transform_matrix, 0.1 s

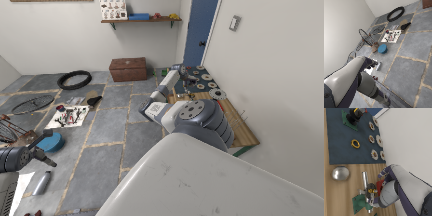R 218 -754 128, -36 8 -93, -23 -97 0, 45, tips 15 6 125, 15 89 126, 7 43 74, -10 40 66, -21 39 60. L 623 50 144, 0 0 -100, -100 0 0, 96, tips 15 12 123, 21 -106 124, 4 -106 125, -13 -107 122, -28 -104 102. Base. Head -61 49. Camera 88 -68 663, 32 -58 -75, -88 -48 0
right matrix: 0.902 -0.232 -0.365 0.218 -0.216 -0.973 0.084 -0.754 -0.374 0.003 -0.927 0.128; gripper: 0.045; thumb: 0.015 0.006 0.125; index: 0.015 0.089 0.126; middle: 0.007 0.043 0.074; ring: -0.010 0.040 0.066; little: -0.021 0.039 0.060
left matrix: 0.001 -1.000 0.000 0.623 -1.000 -0.001 0.000 0.050 0.000 0.000 -1.000 0.144; gripper: 0.096; thumb: 0.015 0.012 0.123; index: 0.021 -0.106 0.124; middle: 0.004 -0.106 0.125; ring: -0.013 -0.107 0.122; little: -0.028 -0.104 0.102
base: 0.000 0.000 0.000
head: -1.068 0.850

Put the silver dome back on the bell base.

right matrix: 0.940 -0.266 -0.211 0.250 -0.260 -0.964 0.058 -0.764 -0.219 0.001 -0.976 0.105; gripper: 0.049; thumb: 0.015 0.003 0.125; index: 0.015 0.091 0.126; little: -0.021 0.039 0.059
left matrix: 0.000 -1.000 -0.001 0.623 -1.000 0.000 0.000 0.050 0.000 0.001 -1.000 0.144
head: -1.067 0.850
